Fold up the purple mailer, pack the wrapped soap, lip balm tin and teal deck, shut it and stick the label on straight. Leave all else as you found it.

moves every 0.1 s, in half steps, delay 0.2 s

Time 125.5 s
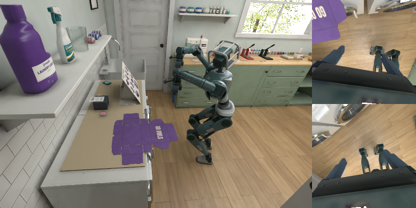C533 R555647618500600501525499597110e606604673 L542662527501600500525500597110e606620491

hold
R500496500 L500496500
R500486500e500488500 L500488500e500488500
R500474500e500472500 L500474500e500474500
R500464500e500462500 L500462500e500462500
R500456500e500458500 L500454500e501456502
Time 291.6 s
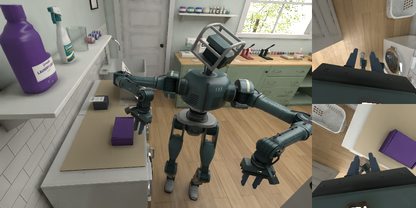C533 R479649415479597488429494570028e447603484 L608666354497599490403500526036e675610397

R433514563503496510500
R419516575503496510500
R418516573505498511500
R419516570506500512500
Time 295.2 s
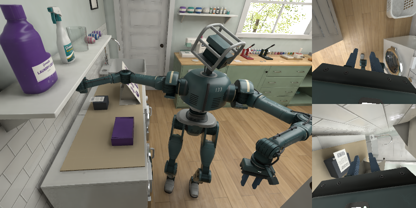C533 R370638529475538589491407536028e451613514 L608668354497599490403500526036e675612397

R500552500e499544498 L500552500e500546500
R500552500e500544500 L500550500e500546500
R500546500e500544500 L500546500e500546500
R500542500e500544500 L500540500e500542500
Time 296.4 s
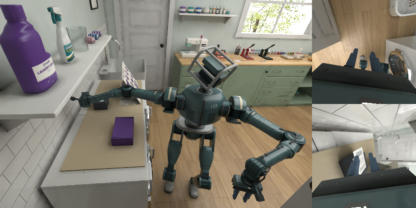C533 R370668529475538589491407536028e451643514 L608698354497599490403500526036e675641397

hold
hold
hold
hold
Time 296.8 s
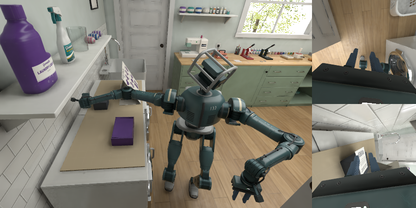C533 R370669529475538589491407536028e451644514 L608698354497599490403500526036e675642397

R500518504502498499500
R497534508
R496538511499498498500
R496536511
R495530521500498500500
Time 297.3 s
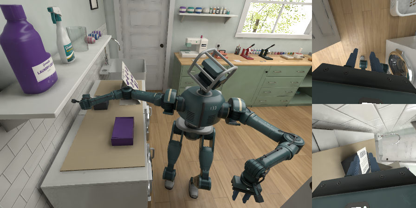C533 R370673530475537589490407535028e451644514 L608698354497599490403500526036e675642397

R491524527
R491518531
R491516531
R494510519
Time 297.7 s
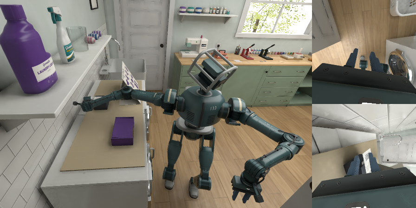C533 R368679535474537589489407535028e451645515 L608698354497599490403500526036e675642397

R498504505
hold
hold
R500500500500500500472
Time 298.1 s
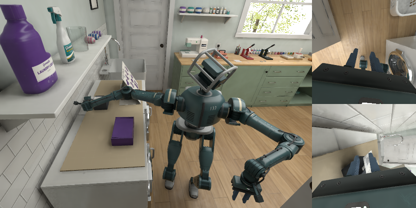C533 R367681539474537589489407535028e451645515 L608698354497599490403500526036e675642397

R500498500
hold
hold
hold
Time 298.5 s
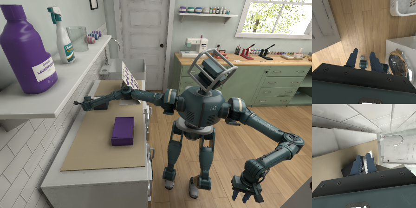C533 R367681539473537589489407535008e451645515 L608698354497599490403500526036e675642397

hold
hold
hold
hold
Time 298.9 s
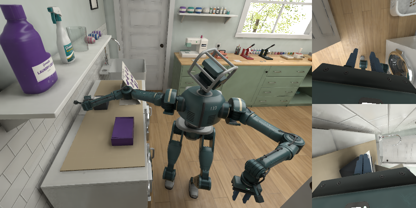C533 R367679539473535590491406533000e451645515 L608698354497599490403500526036e675642397

R500512500
R498504501
R499492503
R498480505
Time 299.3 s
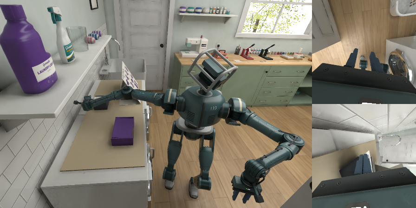C533 R367679539473535590490406534000e451645515 L608699354497599490403500526036e675642397

R497472508
R498466505
R501458497
R503454492
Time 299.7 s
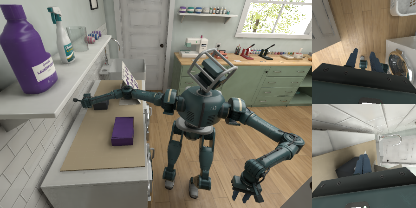C533 R367673540474537589489407536000e452644516 L608698354497599490403500526036e675642397

R502452490
R502462495
R501478497
R500492500
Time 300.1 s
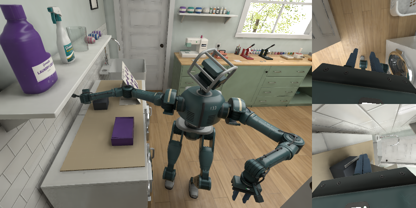C533 R367664538474538589489407536000e452643517 L608698354497599490403500526036e675642397

R500498500
hold
hold
hold
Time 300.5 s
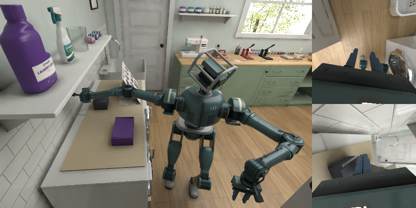C533 R367663538474537589489407536000e452642517 L608698354497599490403500526036e675642397

R500492500e500498500 L500492500e500494500
R500478500e500484500 L500478500e500480500
R500466500e500472500 L500464500e500468500
R500454500e500466500 L500454500e500460500
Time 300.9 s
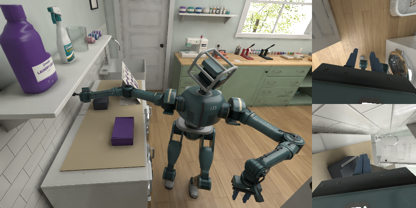C533 R367660538474537589489407535000e452641517 L608696354497599490403500526036e675640397

R500454500e500462500 L500454500e500458500
R499458498e500458500 L500456500e500458500
R499460498e500456500 L500462500e500458500
R500460500e500456500 L500460500e500458500
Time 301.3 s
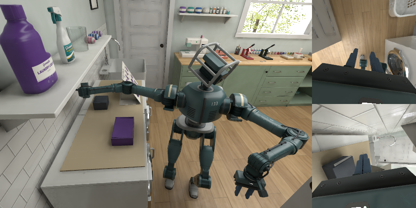C533 R367650538474537589489407536000e452633517 L608686354497599490403500526036e675631397

R500458500e501456502 L500458500e500458500
R500456500e500456500 L500456500e500456500
R500456500e500456500 L500458500e500456500
R500460500e500456500 L500460500e500458500
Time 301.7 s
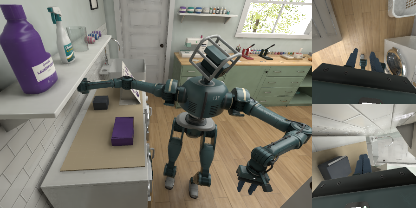C533 R367640538474537589489407535000e452623517 L608676354497599490403500526036e675621397

R500470500e501458502 L500470500e500462500
R500484500e501474502 L500484500e500476500
hold
L500500500
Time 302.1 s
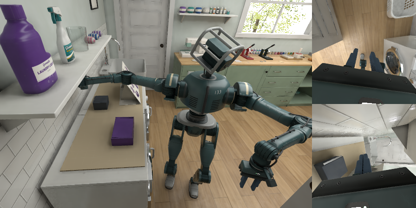C533 R367634538474537589489407535000e452614517 L608670354497599490403500526036e675613397

hold
hold
hold
R493496452501478502500
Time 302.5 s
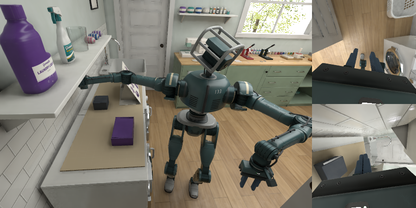C533 R367634538474537589489407536000e452614517 L608670354497599490403500526036e675613397

R491494403500456504500
R501494387502450504500
R511496389504448503500
R514498387505446504500
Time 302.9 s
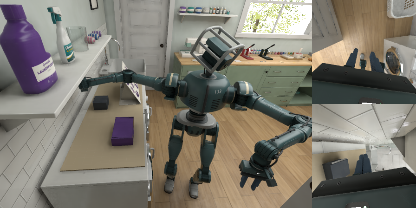C533 R367633521451536579482407531000e454614522 L608670354497599490403500526036e675613397

R518500385503444505500
R517502384501442506500e515502526
R515502385500440504500e514504524
R518502385498440505500e514502522
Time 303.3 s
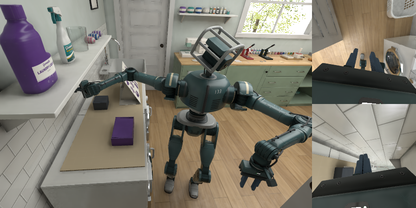C533 R370633496421532552474405519000e458613529 L608670354497599490403500526036e675614397

R523502387496440506500e512502519
R528502392496440505500
R530500395494438505500
R536498399492440506500
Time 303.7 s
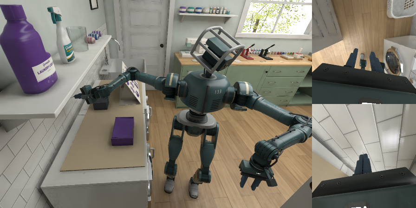C533 R375634471405530511471405508000e461614533 L608669354497599490403500526036e675613397

R544496401491440505500
R551494407489440505500
R558492412489440505500e516512523
R564488423489438505500
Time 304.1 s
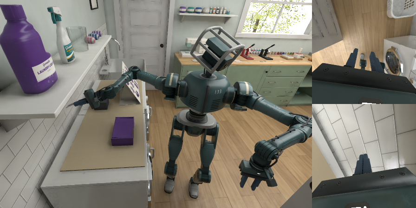C533 R385634449410525466473404502000e464613537 L608670354497599490403500526036e675613397

R569486438488440506500
R575484457488440506500
R579482475486440507500
R588482496486440507500
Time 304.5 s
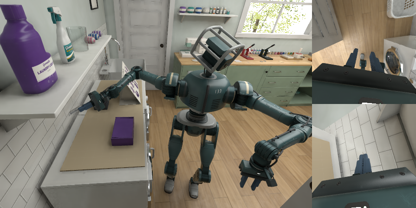C533 R400631435434517427477403498000e469615543 L608670354497599490403500526036e675613397

R593480511486440507500
R599480524484442508500
R602480533483442506500
R600482550483442506500
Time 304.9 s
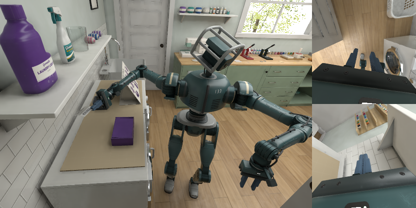C533 R421627436472505404482402500000e478616551 L608670354497599490403500526036e675613397

R589484560483446506500
R555490542488466504500
hold
R501500502
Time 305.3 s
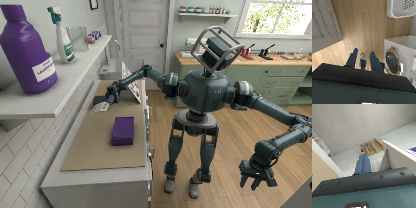C533 R439623446507494400485401505000e486617556 L608669354497599490403500526036e675613397

hold
hold
R499500498
R498500496500498500500 B500500499
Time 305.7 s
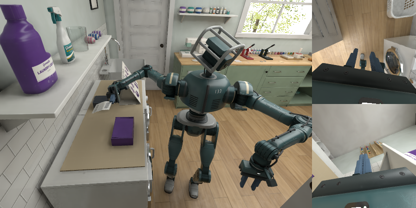C533 R440623446508493401485401505000e486617556 L608669354497599490403500526036e675613397

R500500496 B500500498
R500500496 B500500497
R502500495 B500500496
R503500492500498500500 B500501496
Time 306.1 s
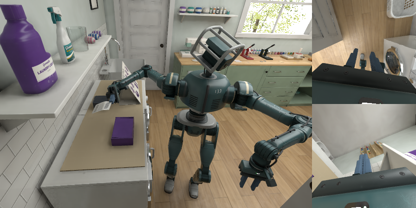C533 R439623446508493401484401505000e485617556 L607670354497599490403500526036e674613397

R502500490 B501501496
R504500489500498500500 B501500495
R503500487500498500500 B500500493
R503500487500498500500 B500500492
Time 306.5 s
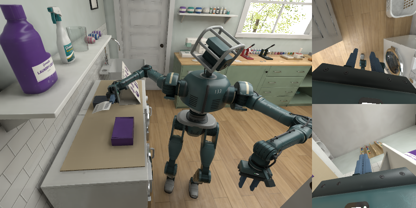C533 R440623446508493401485401505000e485617556 L606670353497599490404500527036e673613395

R504500487500496500500 B500501492
R505500484500496500500 B500501492
R503500483500496500500 B501501491
R503500483500496500500 B501501490
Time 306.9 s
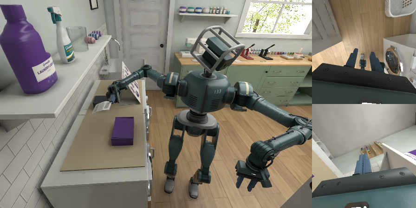C533 R440623446509493401485401505000e484618557 L602670353497599490405500530036e671613393

R505500479500496500500 B500501490
R507500478500496500500 B500500489
R507500478500496500500 B501500488
R504500478500496500500 B501501487
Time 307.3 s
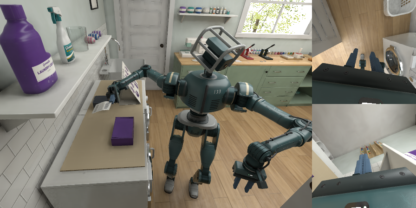C533 R440623446509493401485401505000e483618558 L598670352496599490406500533036e668613390

R505500475500494500500 B501501487
R508500476500494500500 B501501486
R507500474500494500500 B500501486
R508500471500494500500 B500501485
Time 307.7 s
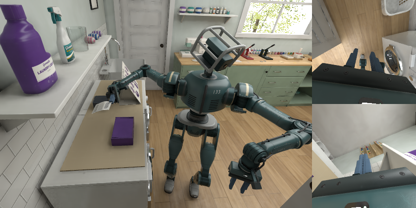C533 R439623446508493401485401505000e482618559 L593670351496599490407500537036e664613386

R508500471500494500500 B501501484
R508500471500494500500 B501501484
R509500469500494500500 B501501483
R509500469500494500500 B501502483
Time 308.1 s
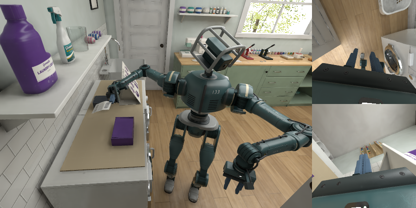C533 R439624446508493401484401505000e481618560 L586670350495599490409500541036e660613382

R508500467500492500500 B501502482
R509498464500492500500 B501501481
R510500466500492500500 B501501481
R510500466500492500500 B501501481
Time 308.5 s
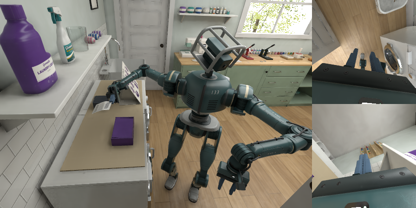C533 R439623446509493401484401505000e480618561 L579670350495599491411500546036e654613377

R510498463500492500500 B501501480
R510500461500492500500 B501502480
R510502461500492500500 B501502479
R510500463500492500500 B501501479
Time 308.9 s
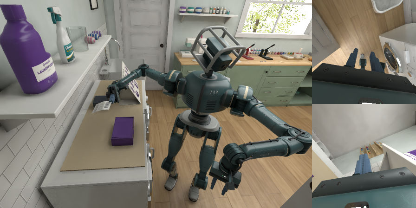C533 R439623446509493401484401505000e479618561 L571670350494599491414500552036e647613372

R510500461500492500500 B501501479
R509500460500492500500 B501502478
R512500458500492500500 B501502477
R512500458500492500500 B501502477
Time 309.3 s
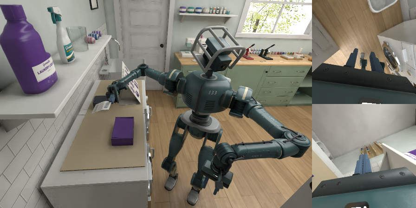C533 R439624446509493401485401505000e478618562 L562669350494599491418500557036e640613367

R510500459500492500500 B501501478
R510498459500490500500 B501501477
R512498458500490500500 B501502477
R514500457500492500500 B501502476
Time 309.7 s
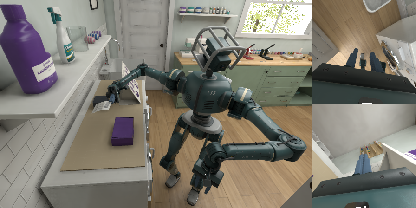C533 R439623446509493401485401505000e477617563 L553670352493599492422500563036e632613363

R513500455500492500500 B501502476
R511500456500490500500 B501502476
R511500456500490500500 B501501476
R511500456500490500500 B501501476
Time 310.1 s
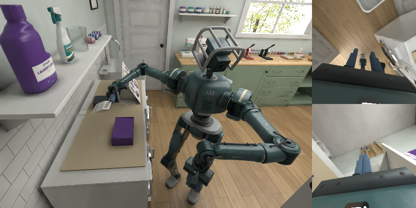C533 R439623447508493401484401505000e477616563 L544669354493599492427500569036e623613359

R511500456500490500500 B501502476
R512500453500490500500 B501502475
R514500453500490500500 B502502475
R513500455500492500500 B502502475
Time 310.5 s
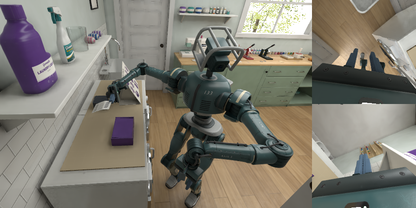C533 R439623447509493401485401506000e477615563 L534670356492599493433500574036e614613356

R511500456500492500500 B501502475
R513500455500490500500 B501501475
R513500455500490500500 B501501476
R510500454500490500500 B501502476
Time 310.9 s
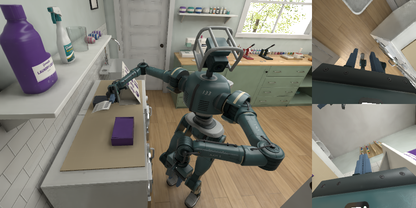C533 R439623447508493401485401506000e477615563 L525669360491599494439500579036e604613353

R512500453500490500500 B501502475
R512498453500490500500 B501502475
R511500456502492499500 B501502476
R511500456502492499500e477490464 Le501500502 B501502476
